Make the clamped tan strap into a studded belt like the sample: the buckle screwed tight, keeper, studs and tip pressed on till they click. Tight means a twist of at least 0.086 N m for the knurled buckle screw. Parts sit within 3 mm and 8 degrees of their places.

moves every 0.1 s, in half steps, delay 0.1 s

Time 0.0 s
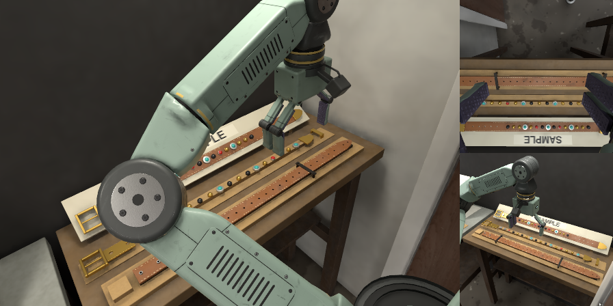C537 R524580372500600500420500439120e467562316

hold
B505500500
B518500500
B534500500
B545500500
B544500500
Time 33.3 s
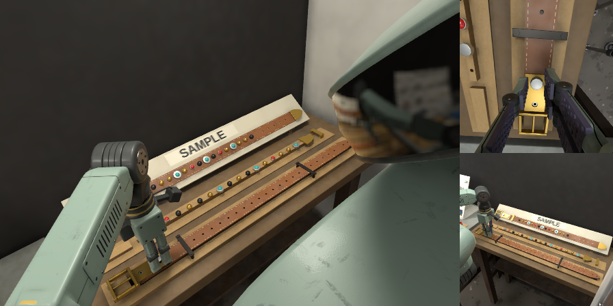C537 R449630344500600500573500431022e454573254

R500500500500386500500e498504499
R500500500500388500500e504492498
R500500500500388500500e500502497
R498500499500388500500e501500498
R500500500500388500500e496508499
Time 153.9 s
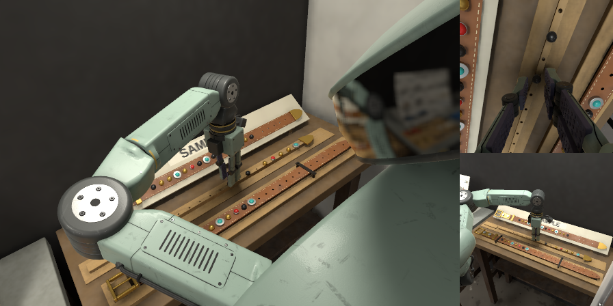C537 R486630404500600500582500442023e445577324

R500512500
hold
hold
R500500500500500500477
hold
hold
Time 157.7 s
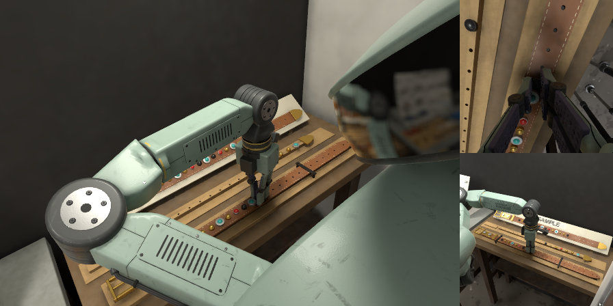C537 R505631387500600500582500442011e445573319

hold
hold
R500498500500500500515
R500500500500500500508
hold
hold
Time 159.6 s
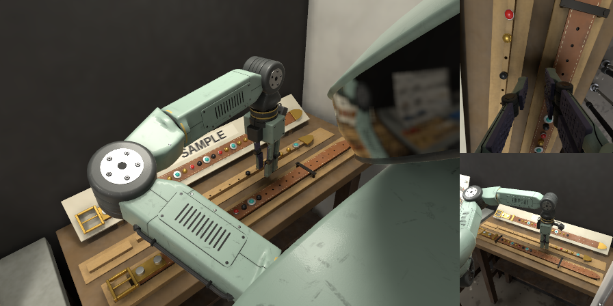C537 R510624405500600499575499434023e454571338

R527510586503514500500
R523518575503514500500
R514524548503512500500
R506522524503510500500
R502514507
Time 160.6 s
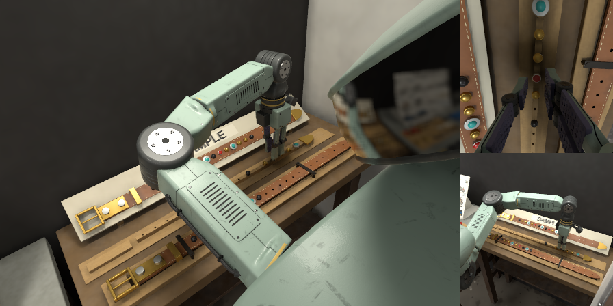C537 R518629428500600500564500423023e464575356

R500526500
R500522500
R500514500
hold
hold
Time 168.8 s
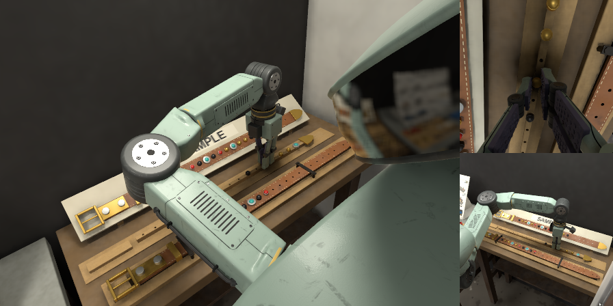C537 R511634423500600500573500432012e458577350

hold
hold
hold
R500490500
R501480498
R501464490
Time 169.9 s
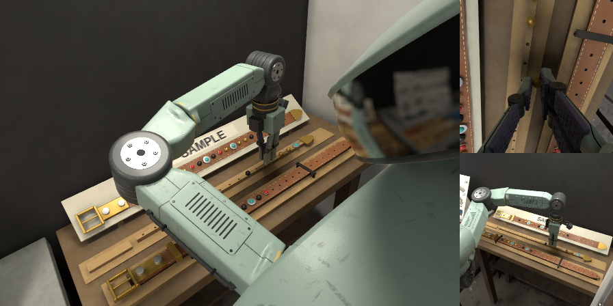C537 R512624414500600501573501432011e456572343

R508508413
R507516430
R505522454
R502520476
R502514491
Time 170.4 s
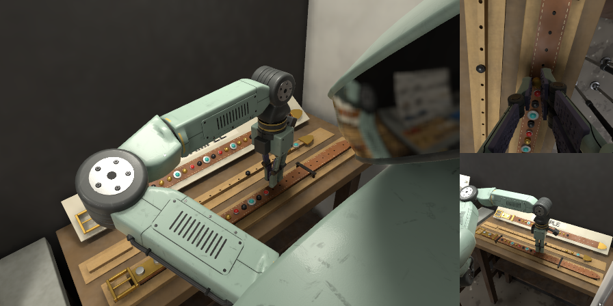C537 R514626395500600501573501432011e450571331

hold
hold
hold
R499504502
R499510502
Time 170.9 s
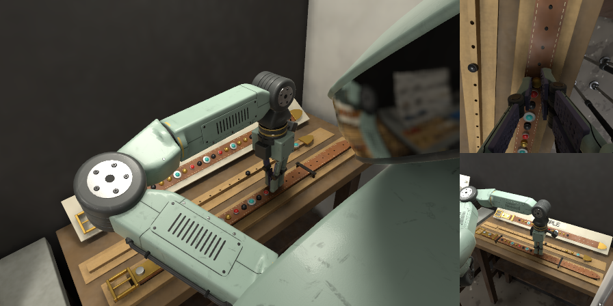C537 R514628394500600500573500432011e450571331

R500512500
R501510498
R500510500
R500510500
R500508500
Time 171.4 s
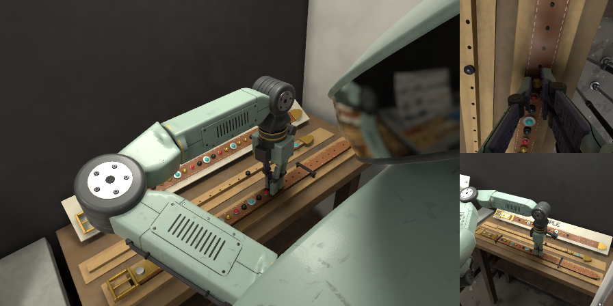C537 R514631394500600500573500432011e449572331

R500508500
R500502500
R500498500
R500496500
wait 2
R500498500500500500514
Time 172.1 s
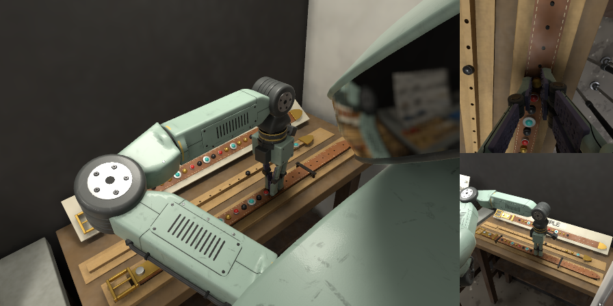C537 R514631394500600500573500432011e449573331

R500500500500500500507
hold
hold
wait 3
R500488500
R497478503500500500504
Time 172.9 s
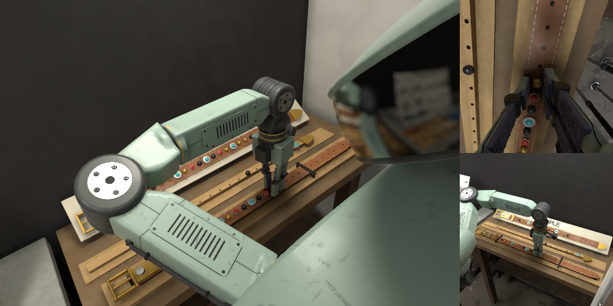C537 R514631394500600500573500432019e449573331

R488470514500510500500
R477472530500522500500
R460480553500536500500
R448492568500546500500
R444506573500552500500
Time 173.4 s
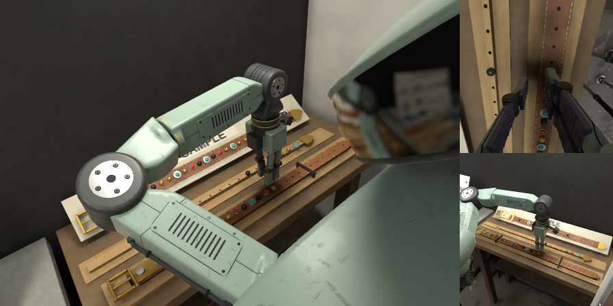C537 R509625400500600500563500422023e450573332

R449514567502552501500
R467520543502542501500
R482520521502530501500
R494514508502516501500
hold
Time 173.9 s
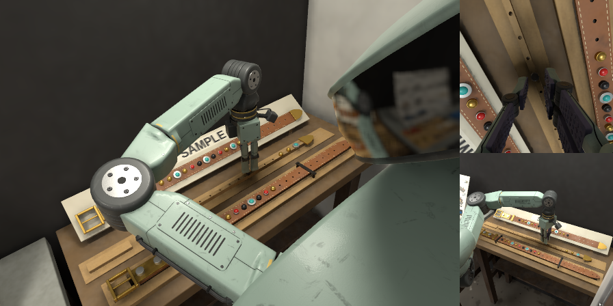C537 R499628413501600500528499404023e450581338

hold
hold
R500512500
R500522500
R500526500
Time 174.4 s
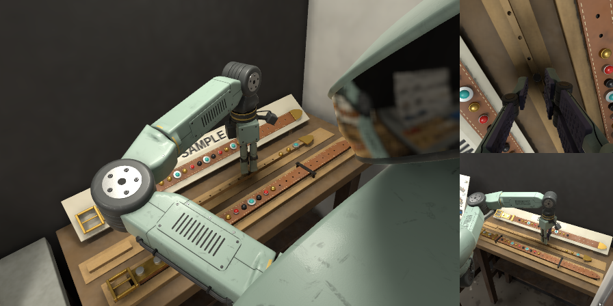C537 R498629414500600500526500403023e450581339

R500520500
R501514498
hold
R500500500
R500498500500500500477
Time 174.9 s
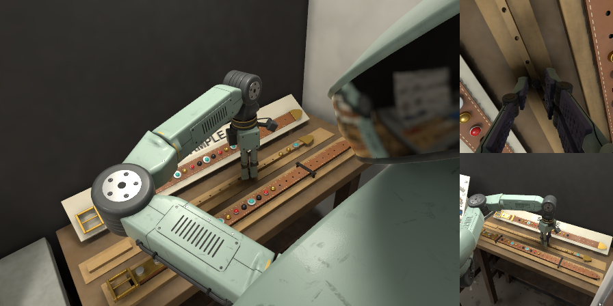C537 R499634413500600500526500403023e449583338

hold
R500500500
hold
hold
hold
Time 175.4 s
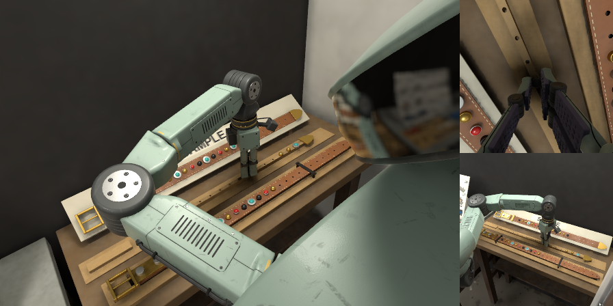C537 R499634413500600500526500403012e449583338

hold
hold
hold
hold
R500488500
R503476500
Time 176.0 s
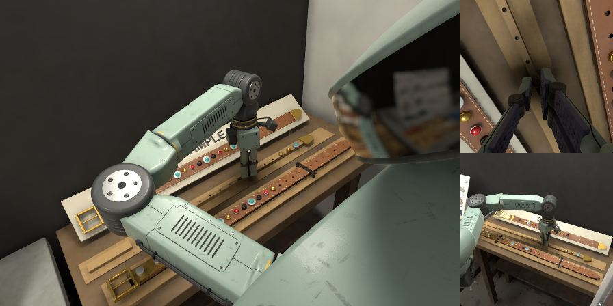C537 R499633413500600500526500403011e449583338

R514460499
R529454496
R560460491
R587476487
R604492486
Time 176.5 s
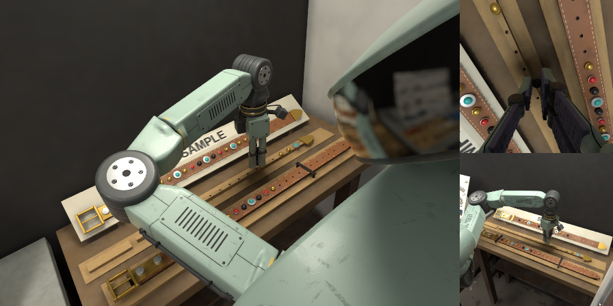C537 R507624412500600500526500403011e452578341

R605500484
R598508483
R581514488
R553520493
R527522496
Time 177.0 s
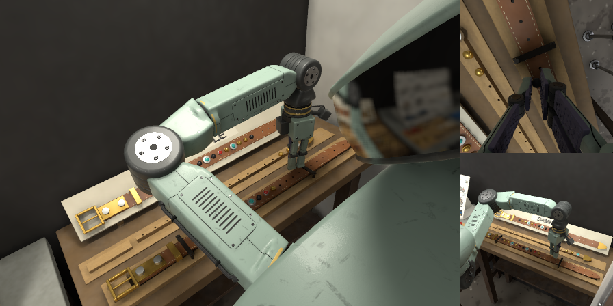C537 R531625409500600500526500403011e461574351

R508516499
hold
R500500500
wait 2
R500504500
R500508500
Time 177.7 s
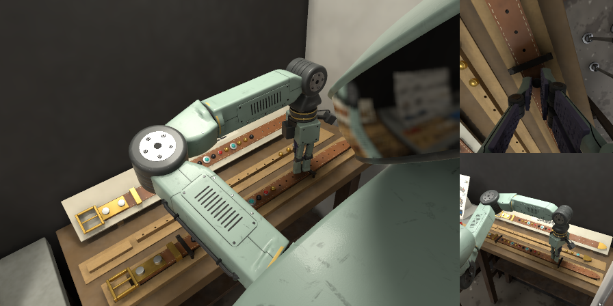C537 R533628408500600500526500403011e462575353

R500512500
R500510500
R500512500
R500512500
R500510500
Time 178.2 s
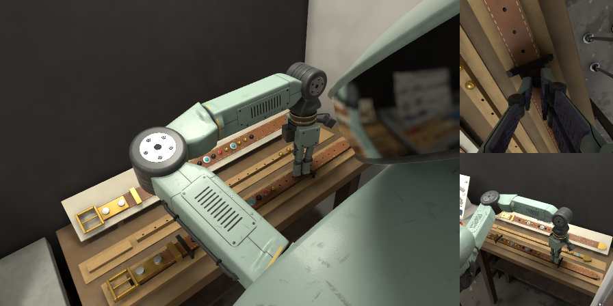C537 R533631408500600500526500403011e462576354

hold
R500502500
R500498500
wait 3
R500498500500500500515
R500500500500500500508
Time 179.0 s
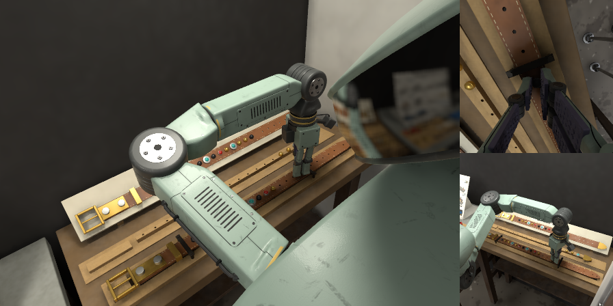C537 R533631408500600500526500403011e462577354

R500500500
hold
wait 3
R500488500
R499474504500500500504
R498468521500496500500
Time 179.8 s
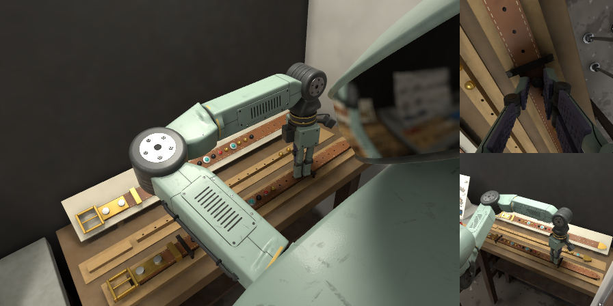C537 R533631408500600500526500403019e462576354

R497472547500490500500
R493482580500484500500
R491492600500478500500
R490506604500476500500
R491514594502476501500
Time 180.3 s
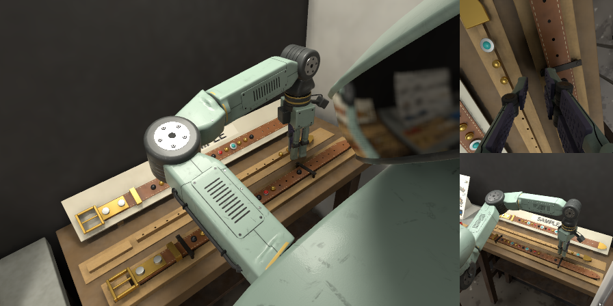C537 R532624420500600500534500406023e468574360

R494522563502480501500
R497522534502486501500
R498516514
hold
hold
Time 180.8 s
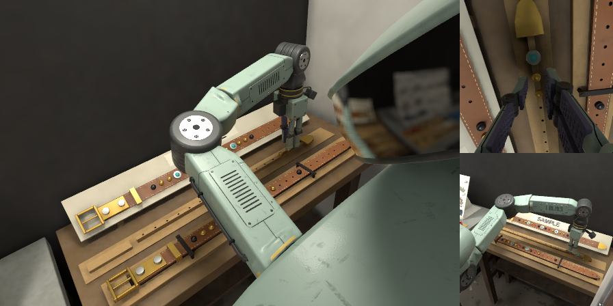C537 R530628438500600499549499413023e476577367

hold
R500510500
R501520498
R500526500
R500522500
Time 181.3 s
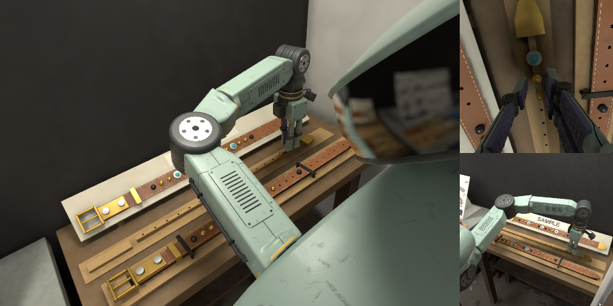C537 R530630438500600500549500413023e475578367

R500512500
hold
hold
R500500500500498500477
hold
hold
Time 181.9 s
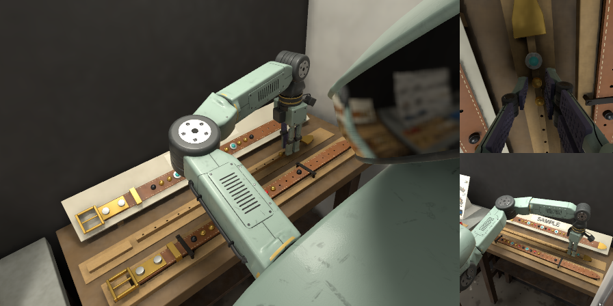C537 R530634438500600500550500413023e475579367

hold
hold
hold
hold
hold
hold
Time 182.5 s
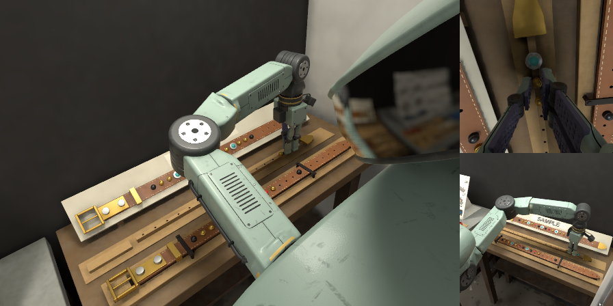C537 R530633438500600500550500413012e475579367

hold
hold
hold
hold
hold
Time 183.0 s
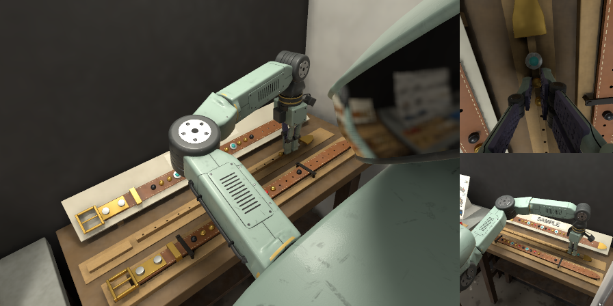C537 R530634438500600500550500413011e475579367

R500490500
R500478497
R500462487500502500500
R499454473
R497460445500502500500
R493474418500502500500
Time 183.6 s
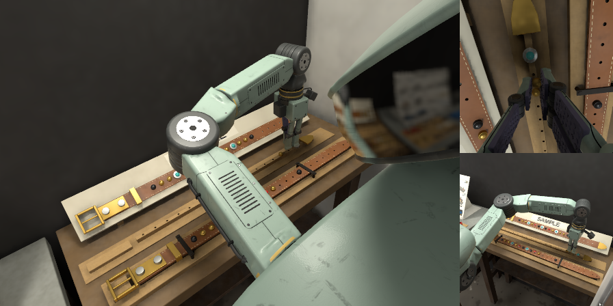C537 R530627435500600500549500413011e474576365

R492488401498504499500
R493498397
R495508404497504500500
R496516421
R497522448
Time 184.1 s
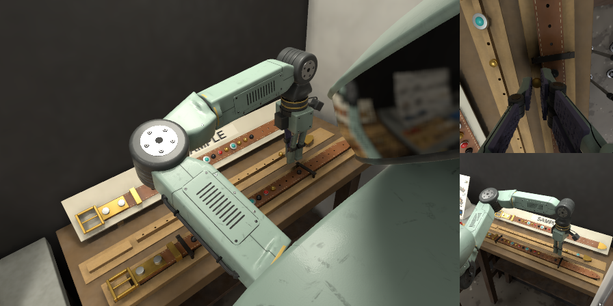C537 R529624412500600501547501412011e462572352

R499522473498502499500
R499516492
R500506497
hold
hold
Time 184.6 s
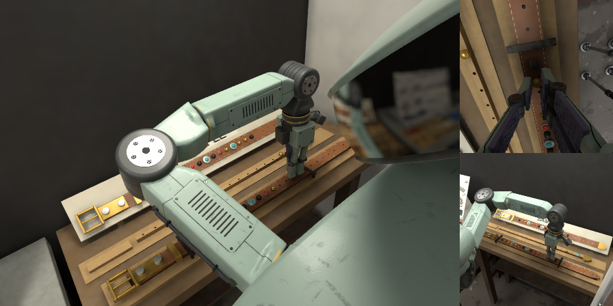C537 R528628405500600500546500411011e458573348

R502506501
R502510501
R500512500
R500510500
R500510500
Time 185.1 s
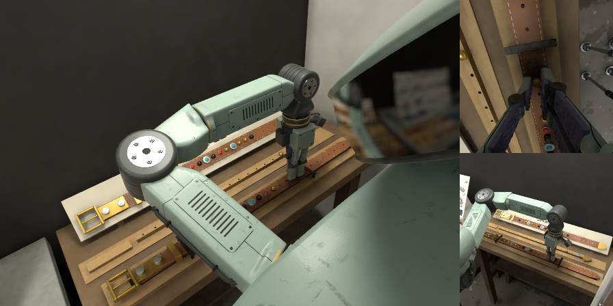C537 R528630405500600500546500411011e458574348

R500510500
R500510500
hold
R500502500
R500498500
hold
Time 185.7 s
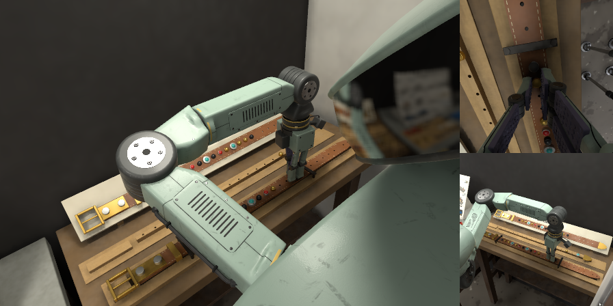C537 R528631405500600500546500411011e458574348

R500496500
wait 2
R500498500500500500515
R500498500500500500508
R500500500
hold
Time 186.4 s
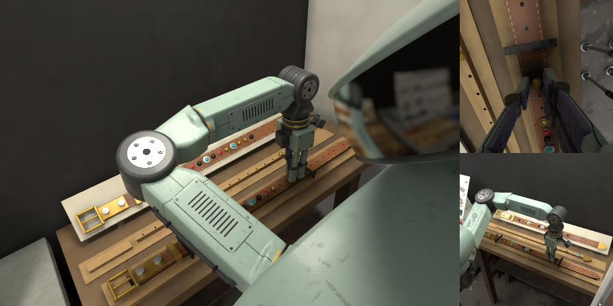C537 R528631405500600500546500411019e458574348

hold
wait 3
R500488500
R500476503500500500504
R498468521
R494472545
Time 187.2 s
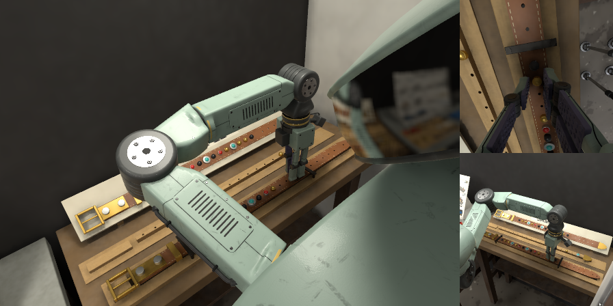C537 R528629405500600500546500411020e459573348

R488480576
R485492595
R484504602
R487514593
R490522562
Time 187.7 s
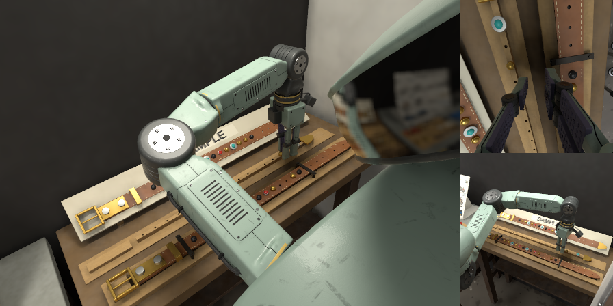C537 R526624424500600499546499411023e466574357

R494524535
R498516512
hold
hold
hold
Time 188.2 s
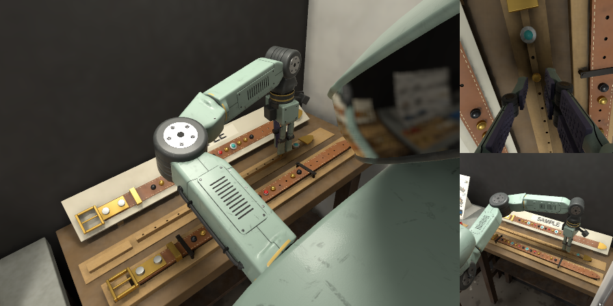C537 R524629433500600499546500411023e469577362

R499510502
R499520502
R500526500
R500522500
R500512500
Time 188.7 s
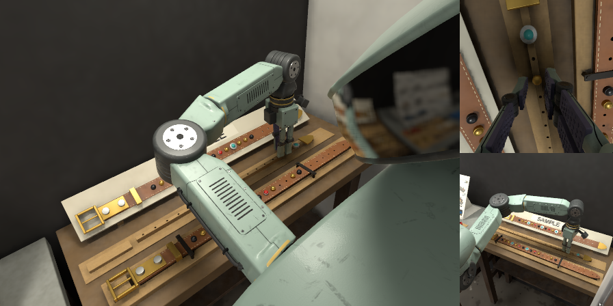C537 R524632433500600500546500411023e469579362

hold
hold
R501500498500500500477
hold
R500500500
hold
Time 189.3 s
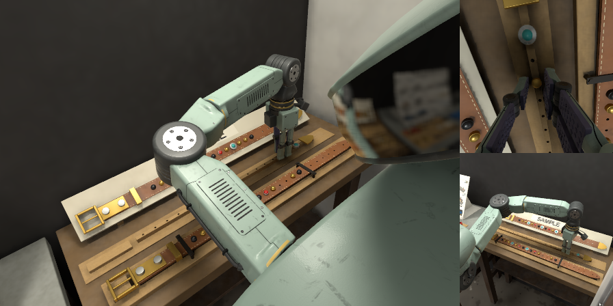C537 R524634433500600500546500411018e468579362

hold
hold
hold
hold
hold
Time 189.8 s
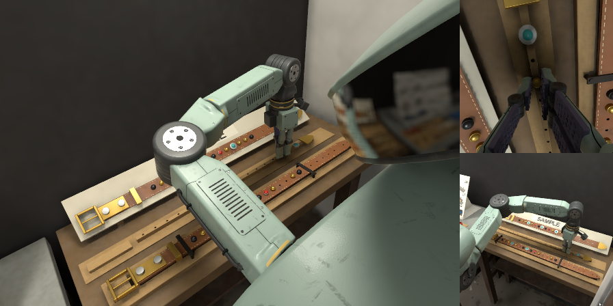C537 R524633433500600500546500411011e469579362

hold
R500490500
R500478497
R499462489
R499454473
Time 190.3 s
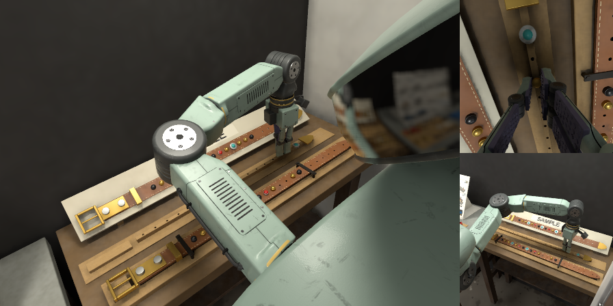C537 R524631433500600500546500411011e469578362

R500460448
R499474423
R497490408e457492448
R497500401e456498444
R498510407e460500448
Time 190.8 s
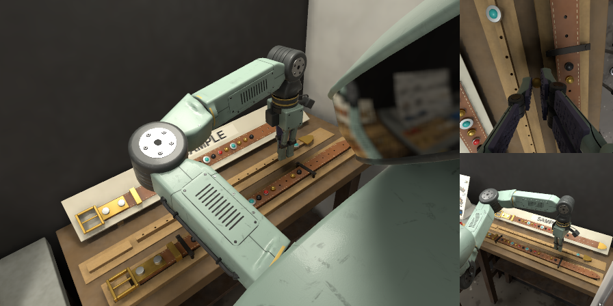C537 R524623415500600501546501411011e462573353

R501516422e468502457
R501520449e479506475
R499520476
R499514492
hold
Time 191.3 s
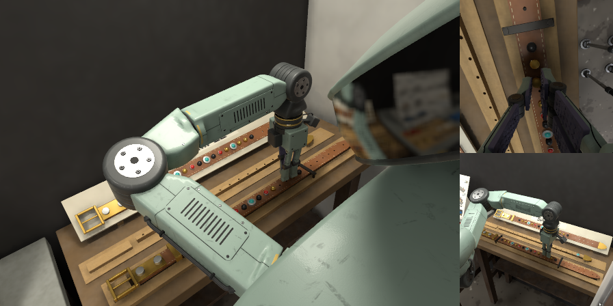C537 R524628401500600500546500411011e455574343

hold
hold
R502506501
R502510501
R500512500
R500510500
